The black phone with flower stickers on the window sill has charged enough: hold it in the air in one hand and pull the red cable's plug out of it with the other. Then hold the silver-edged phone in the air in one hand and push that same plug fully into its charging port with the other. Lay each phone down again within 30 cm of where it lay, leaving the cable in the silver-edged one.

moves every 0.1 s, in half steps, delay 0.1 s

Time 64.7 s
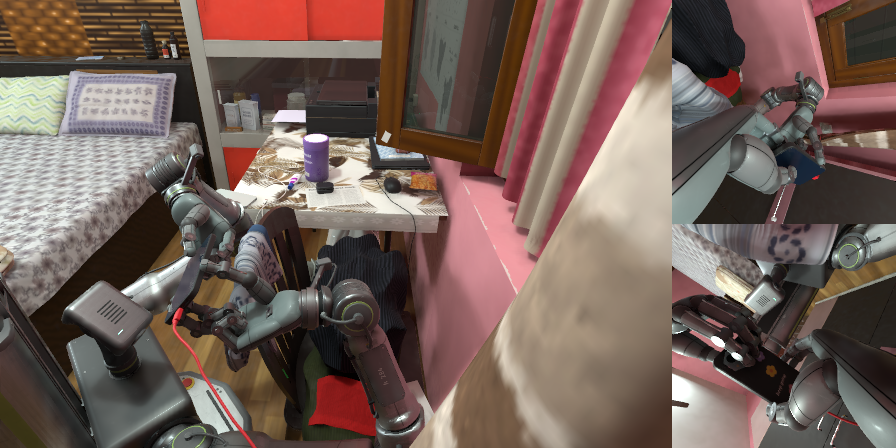C533 R445597357423436496437577489072t518519648i528609649m507608649r488551567l474550561e527684332 L441597375509494401426433497015t518461648i525427649m505430650r485427645l467424630e427653471

Lt500495500i500505500m500506500r500505500l501506500
Lt500497500i500506500m500501499r500505500l501506500
Lt500500499i500506500r500505500l500506500
Lt500500499i500506500r500505500l500505500
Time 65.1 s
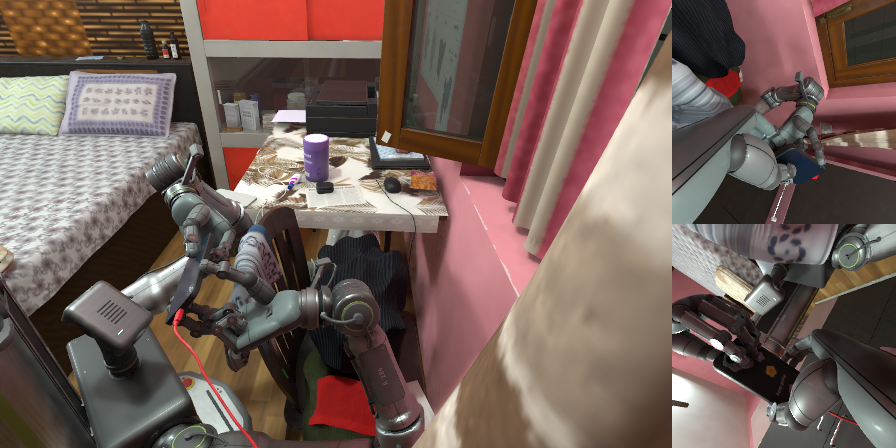C533 R445597357423436496436577489072t518519648i528609649m507608649r488551567l474550561e527684332 L441597375509494401426433497008t518459649i525433650m505433650r485433645l467432630e427653471

Lt501488497i499504498m500505499r500501500l500505500
Lt503473491i499510495m500508497r500503499
Lt504461483i498516492m500511496r501504498
Lt504462482i499519491m501512494r501506498
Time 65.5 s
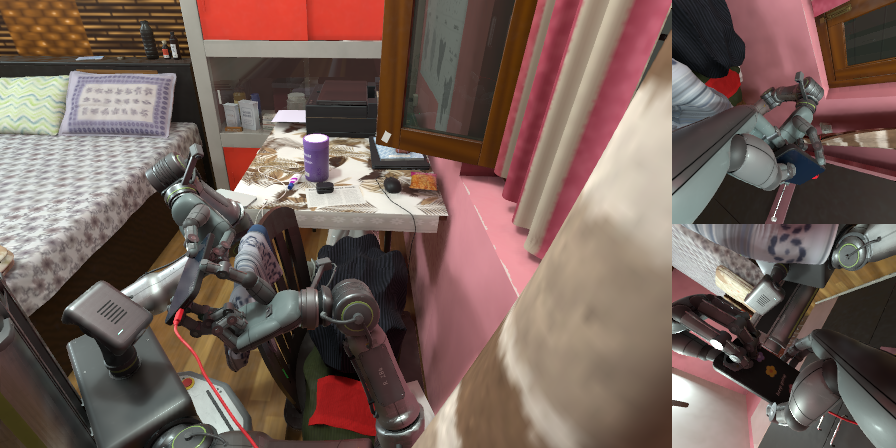C533 R445597357423436496436576489072t518519648i528609649m507608649r488551567l474550561e527684332 L441597375509494401426433497005t518457648i525434649m505434649r485434645l467437630e427653471

Ll501502499
hold
Lr501506497
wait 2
R496500498t501526495i499485500m500487499
Rt500508499i500496500m500496500
